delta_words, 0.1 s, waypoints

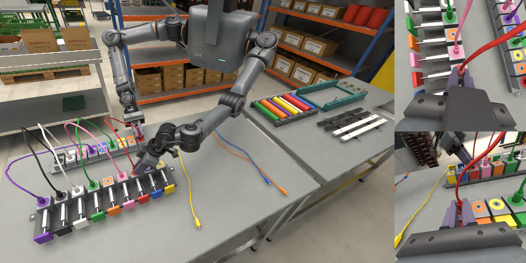R -232 610 661, 44 34 -83, -89 1 -46, 14. L -190 597 453, -57 82 -7, -13 0 99, 14. Base. Camera 678, 5 65 76, 100 -7 0

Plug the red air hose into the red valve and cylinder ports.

R tipaway 0 close 14 L tipaway 0 close 14 B500500500
